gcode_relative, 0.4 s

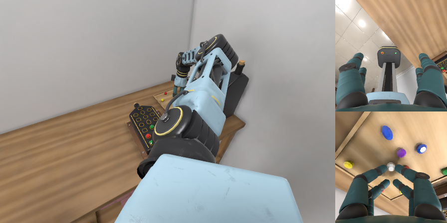R 161 -757 37, 14 1 -99, -8 100 0, 14, tips 18 -15 131, 19 15 131, -19 11 130, -19 -11 130. L 446 -38 347, 0 0 -100, 0 -100 0, 112, tips 19 66 131, 19 -66 131, -19 -66 131, -19 66 131. Base. Head -77 44. Camera 70 -84 563, 15 -69 -70, -98 -22 0

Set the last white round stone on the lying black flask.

T1 G91 G1 X26.6 Y79.3 Z39.5 A-0.1 B-0.3 C2.5 S0.0
T2 G91 G1 X-0.2 Y0.7 Z0.1
